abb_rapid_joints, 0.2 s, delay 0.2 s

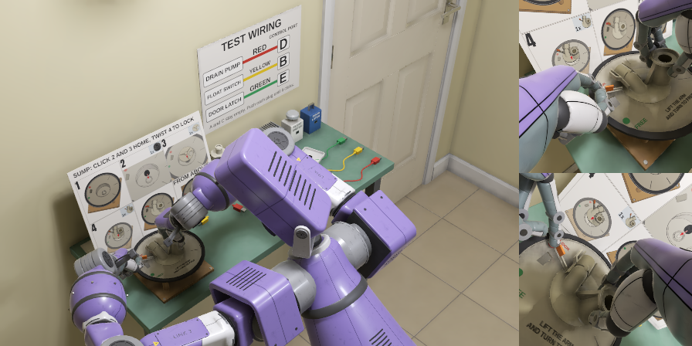R joints 147 -4 -93 95 75 -97 89, 473 129 99, 2 -21 -98, 100 7 1, 21, tips 17 26 124, 21 62 125, 4 62 125, -12 59 122. L joints 14 101 23 114 124 -52 7, 453 258 75, -24 -41 -88, -92 38 7, 0, tips 32 -78 94, 26 -110 121, 5 -40 64, -10 -37 58. Torso joints 293. Base. Camera -588 797 1337, 57 -52 -63, -68 -73 -1
T_ROB_R: MoveAbsJ [146.7,-4.2,-93.2,95.1,74.5,-96.6,89.2], vmax, fine, tool0;
T_ROB_R: g_MoveTo 20.7;
T_ROB_R: Set_thumb [17.0,26.5,123.7];
T_ROB_R: Set_index [20.8,62.2,124.6];
T_ROB_R: Set_middle [3.7,62.2,125.0];
T_ROB_R: Set_ring [-12.3,58.8,121.8];
T_ROB_L: MoveAbsJ [13.6,101.1,23.2,113.6,124.3,-52.1,6.5], vmax, fine, tool0;
T_ROB_L: g_MoveTo 0.0;
T_ROB_L: Set_thumb [32.4,-78.0,94.2];
T_ROB_L: Set_index [26.1,-110.1,121.4];
T_ROB_L: Set_middle [5.2,-39.9,64.1];
T_ROB_L: Set_ring [-10.1,-37.4,58.3];
Set_torso [293.1];
Set_base [0.0,0.0,0.0];

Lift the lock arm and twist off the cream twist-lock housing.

T_ROB_R: MoveAbsJ [146.6,-3.9,-93.0,94.6,74.9,-96.4,88.4], vmax, fine, tool0;
T_ROB_R: g_MoveTo 5.4;
T_ROB_R: Set_thumb [12.7,57.5,111.7];
T_ROB_R: Set_index [20.0,45.0,118.2];
T_ROB_R: Set_middle [4.5,51.7,120.4];
T_ROB_R: Set_ring [-12.3,59.0,121.8];
T_ROB_L: MoveAbsJ [14.1,101.7,23.7,113.9,125.0,-52.6,7.1], vmax, fine, tool0;
T_ROB_L: Set_thumb [32.3,-78.0,94.1];
T_ROB_L: Set_index [31.5,-109.3,121.3];
T_ROB_L: Set_ring [-10.0,-37.2,58.9];
Set_base [0.0,-0.1,0.0];
